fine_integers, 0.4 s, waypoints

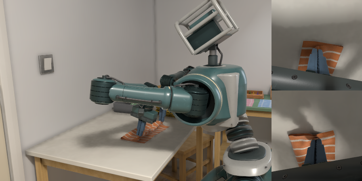R 322 -173 821, 17 -1 -99, -98 5 -17, 2. L 339 64 821, 26 1 -97, 96 -5 26, 2. Base. Camera -169 1098 1237, 44 -88 -19, -90 -44 -4
32173,-17342,82082,-20763,21867,-1864,202,33860,6412,82117,21366,20349,2907,163,0,0,0

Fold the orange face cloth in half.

32329,-17328,81900,-20381,22017,-2002,0,34890,6603,82087,21291,19918,3371,0,0,62,0
